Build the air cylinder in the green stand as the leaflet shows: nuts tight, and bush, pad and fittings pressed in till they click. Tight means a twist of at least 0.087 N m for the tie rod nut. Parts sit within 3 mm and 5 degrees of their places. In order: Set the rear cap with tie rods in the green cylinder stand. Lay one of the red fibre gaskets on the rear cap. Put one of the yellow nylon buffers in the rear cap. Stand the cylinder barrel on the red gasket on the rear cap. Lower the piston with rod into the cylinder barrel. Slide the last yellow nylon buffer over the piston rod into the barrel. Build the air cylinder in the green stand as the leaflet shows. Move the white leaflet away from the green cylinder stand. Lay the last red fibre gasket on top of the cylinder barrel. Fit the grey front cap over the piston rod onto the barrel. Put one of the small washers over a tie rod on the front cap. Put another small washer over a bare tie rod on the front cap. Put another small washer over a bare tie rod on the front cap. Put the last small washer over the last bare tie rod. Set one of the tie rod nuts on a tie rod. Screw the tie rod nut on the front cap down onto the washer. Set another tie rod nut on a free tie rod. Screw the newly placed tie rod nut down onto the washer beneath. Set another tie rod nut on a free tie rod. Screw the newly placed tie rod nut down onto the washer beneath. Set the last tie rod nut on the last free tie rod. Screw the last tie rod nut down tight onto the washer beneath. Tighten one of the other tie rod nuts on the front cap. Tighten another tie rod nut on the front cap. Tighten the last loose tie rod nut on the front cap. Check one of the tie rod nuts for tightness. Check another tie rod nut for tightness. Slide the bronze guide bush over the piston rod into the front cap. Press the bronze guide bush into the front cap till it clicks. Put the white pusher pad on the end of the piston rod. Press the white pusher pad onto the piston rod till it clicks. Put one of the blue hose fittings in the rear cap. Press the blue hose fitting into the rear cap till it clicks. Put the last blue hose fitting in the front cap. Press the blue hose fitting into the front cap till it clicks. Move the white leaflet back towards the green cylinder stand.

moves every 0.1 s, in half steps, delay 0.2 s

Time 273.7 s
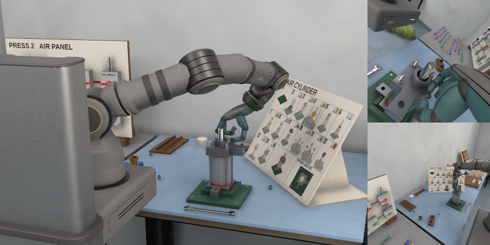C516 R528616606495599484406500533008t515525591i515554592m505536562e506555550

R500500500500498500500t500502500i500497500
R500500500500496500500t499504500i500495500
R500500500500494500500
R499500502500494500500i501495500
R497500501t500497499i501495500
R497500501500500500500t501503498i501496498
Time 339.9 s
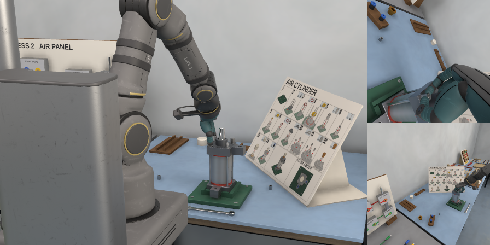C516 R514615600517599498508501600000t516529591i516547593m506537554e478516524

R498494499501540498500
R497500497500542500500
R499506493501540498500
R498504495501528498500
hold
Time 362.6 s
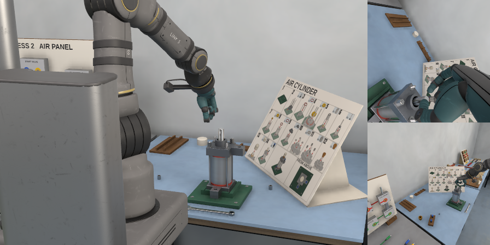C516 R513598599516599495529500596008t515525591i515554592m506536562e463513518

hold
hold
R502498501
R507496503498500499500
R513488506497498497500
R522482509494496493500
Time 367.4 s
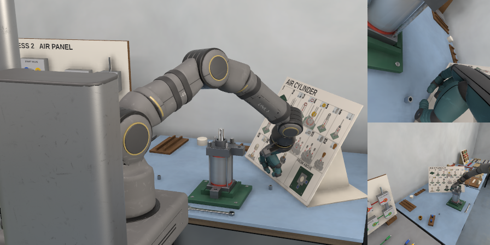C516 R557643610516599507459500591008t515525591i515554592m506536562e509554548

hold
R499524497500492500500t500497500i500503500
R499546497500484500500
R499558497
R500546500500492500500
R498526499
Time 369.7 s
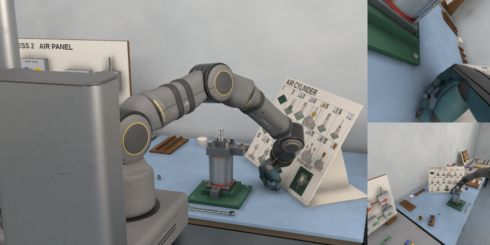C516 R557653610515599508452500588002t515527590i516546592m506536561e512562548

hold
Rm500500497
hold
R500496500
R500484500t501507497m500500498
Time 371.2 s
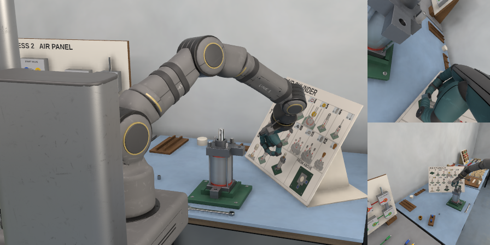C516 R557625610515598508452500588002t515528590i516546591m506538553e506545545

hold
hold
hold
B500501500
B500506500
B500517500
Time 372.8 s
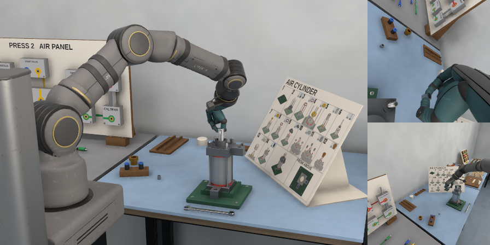C516 R520614624515599508453500588002t515528590i516546591m506538553e463541559

B500544500
B500533500
B500520499
hold
hold
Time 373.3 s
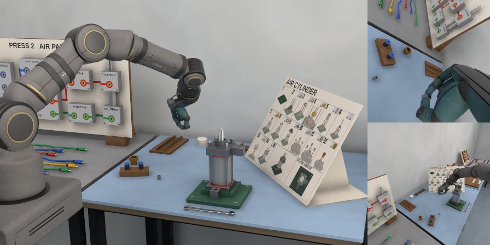C516 R493614634515598508453500588002t515528590i516546591m506538553e439541569

hold
hold
hold
R511486490500510500500
R525474478500520500500
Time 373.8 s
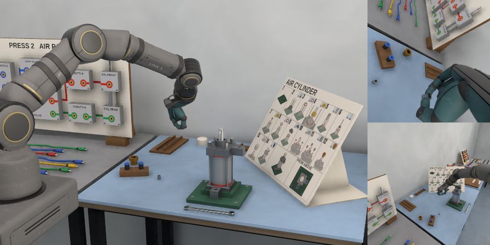C516 R492614634515599508453500588002t515528590i516546591m506538553e437541569

R540468463500534500500
R549474456500540500500
R554482451500546500500
R556488450500548500500
R557492448500548500500
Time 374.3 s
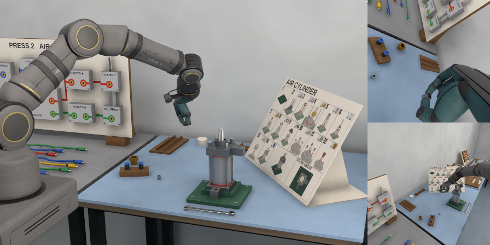C516 R497610629516599506468500595002t515528590i516546591m506538553e436537567

R557496448500548500500
R557500448498548499500
R556506450498546499500
R550514454498542499500
R543522462501536498500
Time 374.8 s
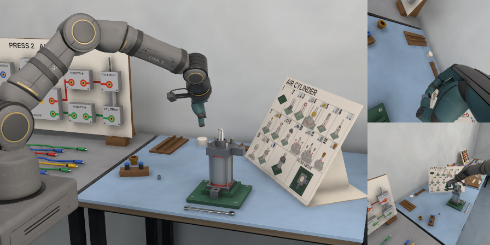C516 R509608618517599500503500600002t515528590i516546591m506538553e436535563

R527518477501524498500
R513510490
hold
hold
hold
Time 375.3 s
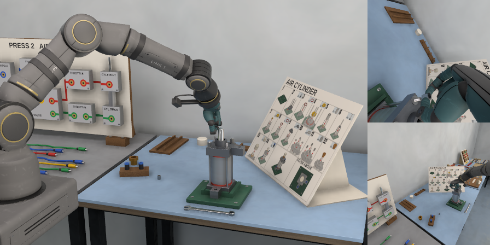C516 R518611611517598495527500596002t515528590i516546591m506538553e437535563

hold
hold
R497498501t502507498i502492496
hold
hold
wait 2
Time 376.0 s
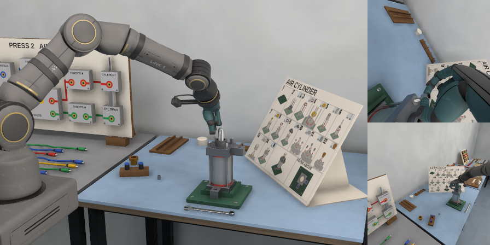C516 R517611611517598495527500596001t515528590i519545592m506538553e437535563

R504502500
R508502501
hold
hold
hold
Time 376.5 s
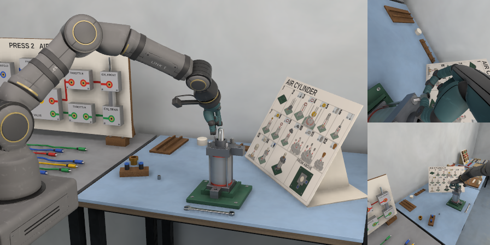C516 R518611611517598495526500596001t515527591i519545592m506538553e437535563

Ri498492495
hold
R500502500
R500506500
R501512498
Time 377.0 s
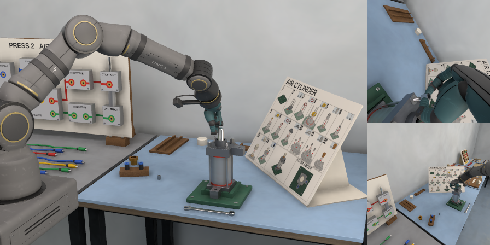C516 R518611611517598495526500596002t516527591i516545592m506538553e438536563

R501516498
R501516498
R500514500
R502512501
R502508501
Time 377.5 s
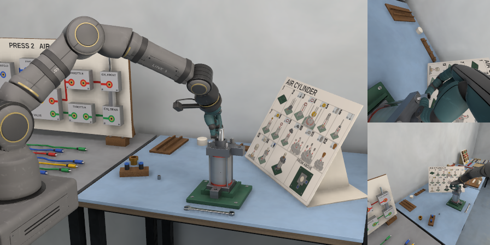C516 R518614611517598495526500596002t516527591i516545592m506538552e438537563

hold
hold
hold
R498500499499510502500t501514492i503488491m500500501
R498498499499528502500t502523486i505481484
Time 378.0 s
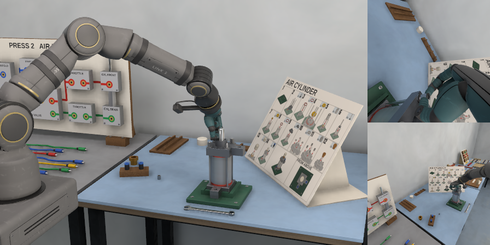C516 R518615611517598495527500596002t517527591i516545592m506538552e439537564

R498494499499562502500t503526482i506478480e454488537
R499492502499596502500t503527481i506477479
R499494502500620500500
R497496503498630499500m500500499
R496498500499636497500i506476478
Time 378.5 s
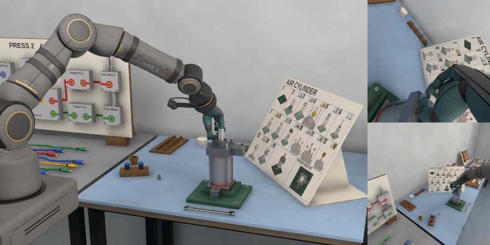C516 R518615610512599488561502579001t516528591i516545592m506538553e433536569

R494502499498638495500
R494504499498634495500
R496504500497624497500
R498504499499600497500
R499504502498574499500
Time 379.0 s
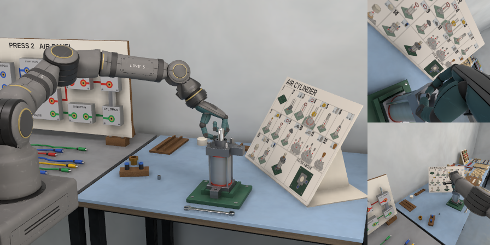C516 R517615609498599483600501492001t516528591i516546592m506538552e418557590

R499502502498542499500
hold
hold
hold
R497504501502498501500t503522485i505479482
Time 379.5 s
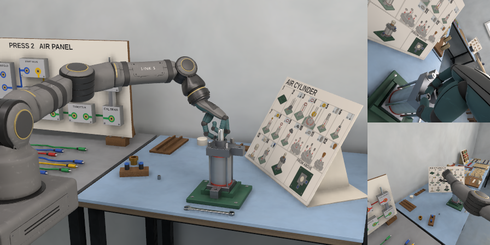C516 R517615609492598484588500452001t515529592i516546593m506538552e428568589

R497504501502490501500t501509495i501491494e483500508
R497504501502462501500t500499500i500501500
R497504503501430503500
R498498506499398502500t500498500i497502500
R499494506499380502500t501497500i499502500e460396481
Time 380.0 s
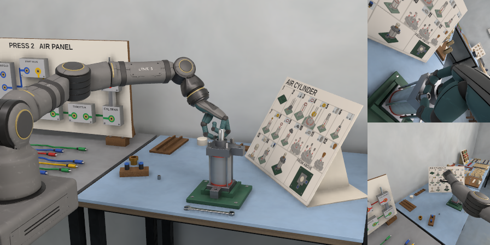C516 R517615609494599484593500463002t515528591i518546593m506538552e425567590

R502492505500370500500t500495500i499505500m500500501
R505492504500366500500t500497499i499507498m500499505
R504494500501366498500t499499499i498505498
R504496502503368499500t499501499i499502499m500500505e596422378
R500498500503382497500m499500505
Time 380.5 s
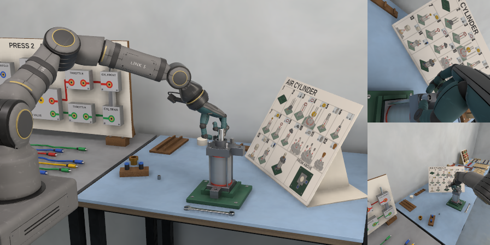C516 R518615610507598484587502550009t515524591i515554592m506537555e420545584

R500502500503404499500t500501500i500499500m499500505
R498502499503440499500i500499500
R501502498502470501500m500500502
hold
hold
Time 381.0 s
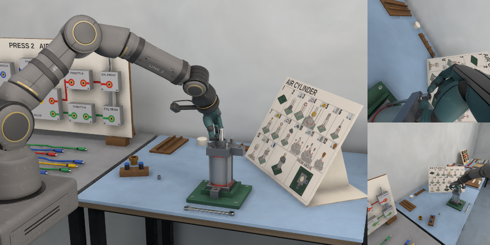C516 R518615610517598494532501595008t515525590i515554592m505536562e437536565

R500500500
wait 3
R501502498
hold
hold
Rt499501500
hold
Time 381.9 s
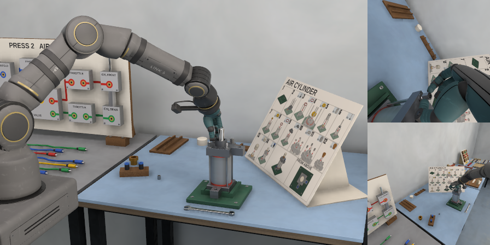C516 R518616610516598495530500595008t515525590i515554592m505536562e438536564

hold
R501498503500498500500t500504500i501495500
R500498504500494500500
R500498504500492500500i501495500
Rt499498500i500495500
Ri500495500
R502500501500502500500t500504498i501496498
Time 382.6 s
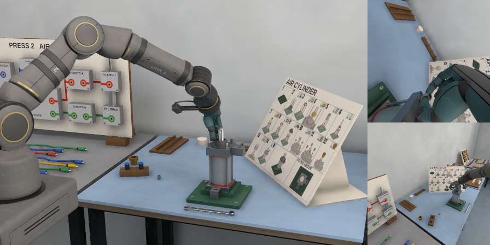C516 R518615610517598495528500596003t515528591i516550592m505536562e438537564

R503498499500510500500t502516491i503488491m500500498
R503496499500526500500t503525484i505481484m500500497
R504492502499560502500t503524484i505480483
R501490503499596502500m500500497
R499492502497620501500t504525482i505479481m500500497e407530599
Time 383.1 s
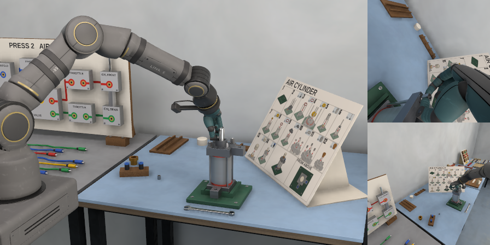C516 R518616611516598494532500595001t515528590i515547591m505536561e437536565

R497494501498630499500e399574624
R498496499499634497500t506527479i506477480m500500497
R496500498498638495500
R497502497498634495500
R497502497497626497500m500500498
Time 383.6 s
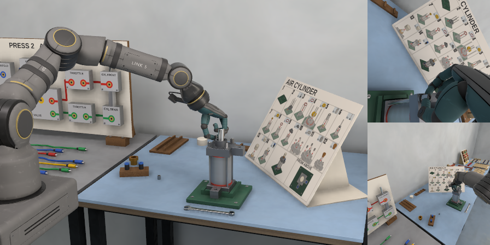C516 R518615610504599484591503541000t513529591i516546591m505537557e421545584

R499502497498600499500
R498502499498574499500
R498502499498542499500m500501499
hold
hold
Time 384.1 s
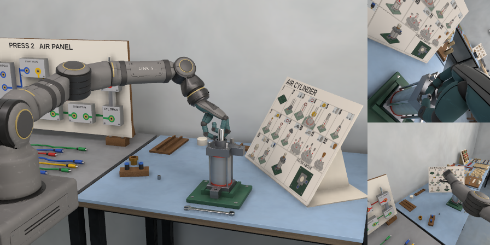C516 R517615610492599485590500456000t513529591i516547592m505537554e425567590

hold
R498502499499496502500t506523484i505480485
R498502499499488502500t502510495i502491495
R498502499501460503500t500499500i500500501
R497502501502430501500i500501500e432460521
R498498504502398501500t500498500i498502500
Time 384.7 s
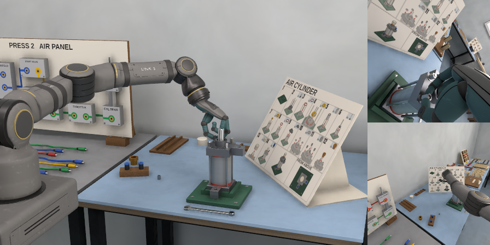C516 R517615610492598484588500453000t513529591i516547592m505537553e428568589

R500494504500378500500t500497500i499502499
R503490503500368500500t501495499i499505499m500500501
R506490502500366500500t501497499i498506499m500499504
R504494500500366500500i499504500m500500505e581386382
R503498499501368498500t501501500m500500505
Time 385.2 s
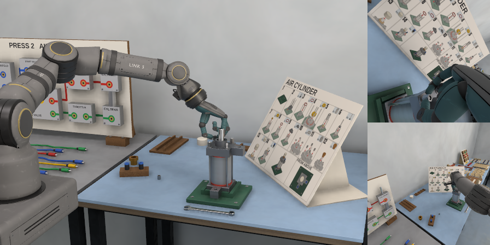C516 R517615610502599483597502523006t513526591i516550592m505537553e418551588

R501500498503384497500m500500505
R500502500503406497500m500499504
R500502500503440499500
R500504500502470501500m500500502
hold
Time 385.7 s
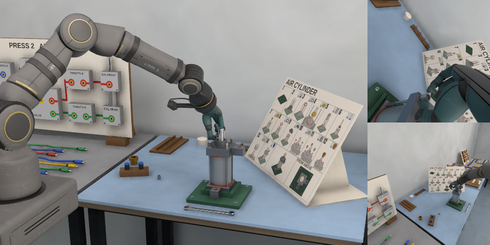C516 R518615611515598491548501588008t514525590i515554592m505537560e435536566

hold
hold
R501500498500496500500t500502500i500498500
R501502498500494500500t500504500i500495500
R501502498500492500500
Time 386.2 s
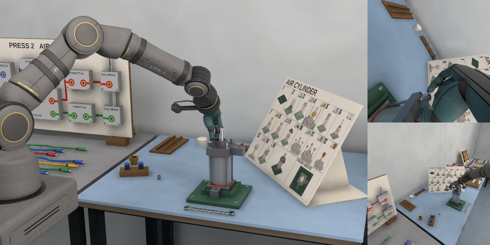C516 R518616611516599495531500595008t515525590i515554592m505536562e438537564

Ri501495500
Rt500498500i501495500
R502500501500502500500i500498500
R502498501500510500500t501508495i502491494m500500499
R502496501500526500500t502519489i504484487m500500497
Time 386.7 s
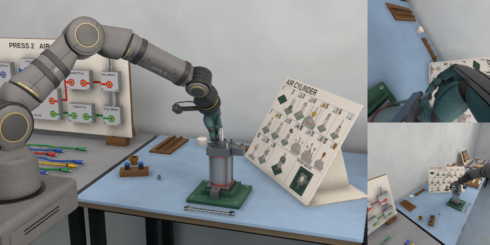C516 R518616610517598495527500596003t515527591i515549592m505536562e438537564

R502492501499560502500t502520488i504482486
R501490503497596501500t501517492i503484490m500500497
R499492502497620501500t502518490i504483488m500500497e408530602
R499494502498630499500t502522486i505480483e398574626
R498496499499634497500t503524483i506478480m500500497
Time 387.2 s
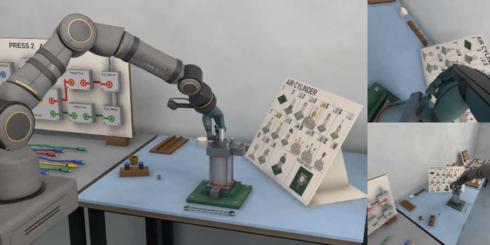C516 R518615610512599488562502579001t516528590i515547592m505537559e433536568

R496500498500638496500t503525482i506477479
R497502497498634495500m500500497
R497502497497626497500
R499502497496600498500
R501502498498574499500m500501498
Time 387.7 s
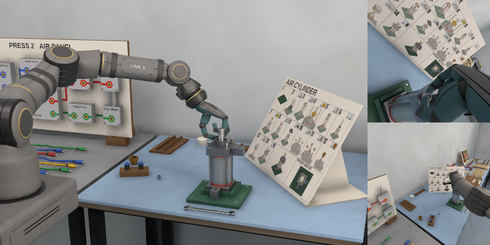C516 R517615610498599483600501492001t516529591i515547592m505537555e418557590

R501502498498542499500
R501502498500520500500
hold
hold
R498502499501496503500t502520487i504480484
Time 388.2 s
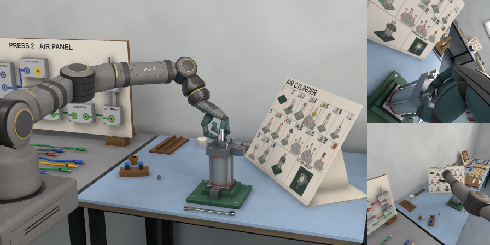C516 R517615610492598484588499452001t516529591i516547593m505538553e428568589

R499502497499488502500t501509496i502491495
R498502499502460501500t500499500i500501500e453484519
R498502499502430501500
R498498504502398501500t500498500i499502500
R500492504500380500500t500497500i499503500
R502490505500370500500t500495500i499506499m500500501
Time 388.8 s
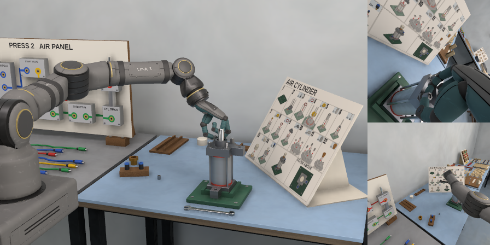C516 R517616610493598484593500463002t516528591i517548593m505538553e422566591

R505490504500368500500t499498500m500499505
R506494501500366500500i499503499m500500505
R504498500501368498500m500500505e599424377
R503498499503382497500i500499500m500500505
R501502498503404497500
